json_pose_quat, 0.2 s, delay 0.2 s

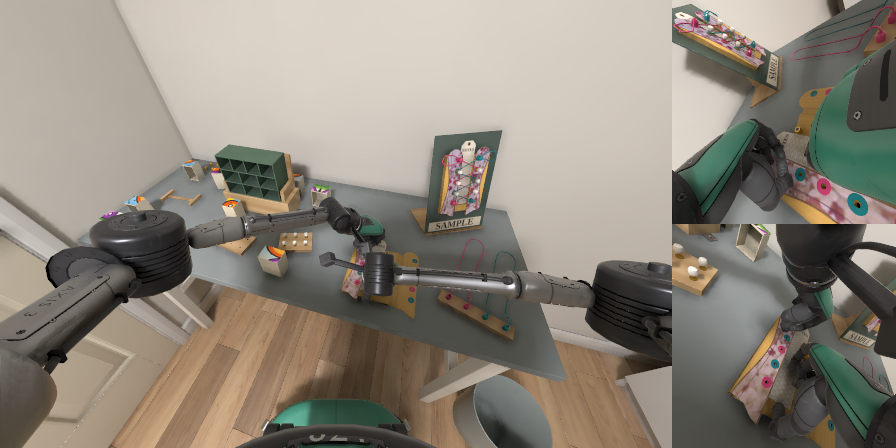R 412 -86 3, -6 3 -100, 95 -32 -6, 32, tips 15 14 108, 16 80 108, 6 43 74, -10 40 66, -21 39 59. L 533 -99 2, 6 -3 -100, -49 87 -5, 0, tips 17 -39 101, 20 -53 103, 7 -44 66, -9 -40 59, -21 -40 53. Base. Head 0 41. Camera 113 2 538, 70 0 -72, 0 -100 0
{"right": {"position": [0.412, -0.086, 0.003], "rotation": [0.028, -0.811, -0.584, 0.015], "gripper": 0.032, "thumb": [0.015, 0.014, 0.108], "index": [0.016, 0.080, 0.108], "middle": [0.006, 0.043, 0.074], "ring": [-0.010, 0.040, 0.066], "little": [-0.021, 0.039, 0.059]}, "left": {"position": [0.533, -0.099, 0.002], "rotation": [0.025, -0.256, 0.966, -0.021], "gripper": 0.000, "thumb": [0.017, -0.039, 0.101], "index": [0.020, -0.053, 0.103], "middle": [0.007, -0.044, 0.066], "ring": [-0.009, -0.040, 0.059], "little": [-0.021, -0.040, 0.053]}, "base": [0.000, 0.000, 0.000], "head": [0.000, 0.720]}

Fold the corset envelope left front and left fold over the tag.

{"right": {"position": [0.409, -0.086, -0.016], "rotation": [0.041, -0.808, -0.587, 0.033], "gripper": 0.037, "thumb": [0.015, 0.013, 0.108], "index": [0.016, 0.086, 0.115], "little": [-0.022, 0.039, 0.059]}, "left": {"position": [0.534, -0.097, -0.020], "rotation": [0.021, -0.255, 0.966, -0.017], "gripper": 0.002, "thumb": [0.017, -0.035, 0.106], "index": [0.018, -0.060, 0.108], "middle": [0.007, -0.044, 0.067], "ring": [-0.010, -0.041, 0.060], "little": [-0.021, -0.040, 0.055]}}
